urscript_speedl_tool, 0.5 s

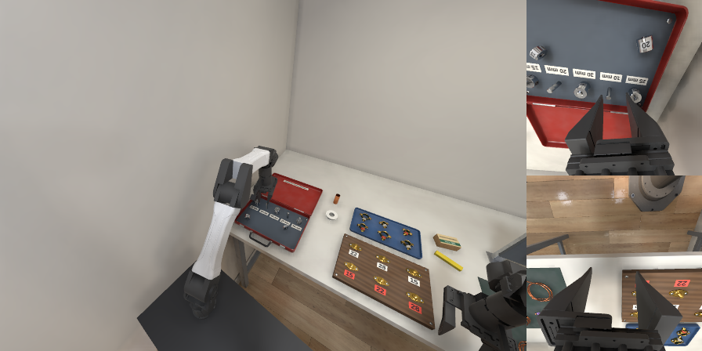R 507 637 89, 2 100 0, -79 1 61, 75. L 2 649 590, 4 100 6, -96 2 29, 39. Camera 713, 0 64 77, 100 0 0

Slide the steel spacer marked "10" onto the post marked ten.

speedl(in_tool([0.000, 0.000, 0.000, 0.00, 0.00, 0.00]), a=5) # right
rq_move(0) # right
speedl(in_tool([0.083, -0.133, -0.003, -0.02, 0.16, -0.65]), a=5) # left
rq_move(131) # left
